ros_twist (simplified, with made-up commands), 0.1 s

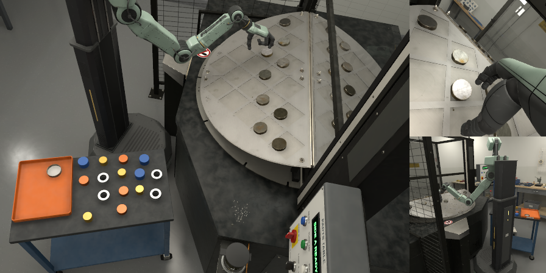R 633 454 1016, 22 2 -98, 87 44 21, 91, tips 19 1 148, 31 111 150, 8 111 150, -13 49 80. Base. Camera 842 -1142 2292, -15 56 -81, 92 39 9

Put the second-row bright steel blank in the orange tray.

twist: {linear: {x: 0.084, y: 0.115, z: 0.027}, angular: {x: -0.04, y: -0.04, z: 0.30}}
gripper: {position: 0.091}
thumb: {thumb_x: 0.000, thumb_y: 0.000, thumb_z: 0.000}
index: {index_x: 0.000, index_y: 0.000, index_z: 0.000}
middle: {middle_x: 0.000, middle_y: 0.000, middle_z: 0.000}
ring: {ring_x: 0.000, ring_y: 0.000, ring_z: 0.000}
cmd_vel: {linear: {x: 0.000, y: 0.000}, angular: {z: 0.00}}
